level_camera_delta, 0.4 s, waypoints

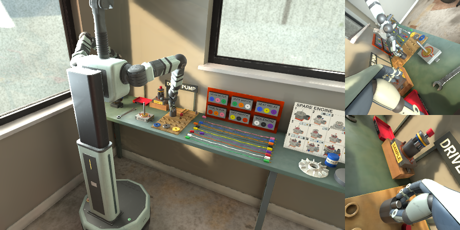R 3 789 1638, 1 100 -1, -3 1 100, 24, tips 12 21 105, 20 57 106, 5 58 105, -8 34 54. L -351 625 1807, 0 100 0, -92 0 39, 81, tips 13 10 103, 18 -89 104, 3 -89 105, -11 -90 102. Base. Camera 1638, 1 46 89, 100 -2 0

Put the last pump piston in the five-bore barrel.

R510475500500500500501t500500500i500500500m500500500r500500501 L501500500 B500500500
